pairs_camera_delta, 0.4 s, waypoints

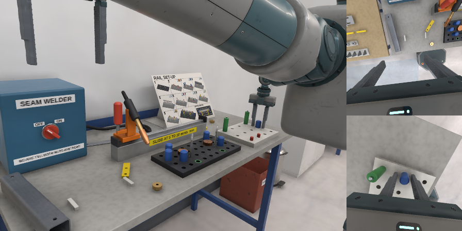R 468 52 1362, -6 96 28, 81 21 -54, 45. L -214 -118 507, -6 96 28, 71 -16 69, 128. Base. Camera 444, 6 -96 -28

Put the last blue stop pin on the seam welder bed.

R: position x=+0 y=+0 z=+1 rotation rx=+0.4 ry=+0.0 rz=+0.3 grip=-40 | L: position x=+0 y=+0 z=-1 rotation rx=+0.0 ry=+0.0 rz=+0.1 | base forward=+0 left=-1 turn_left=+0.1
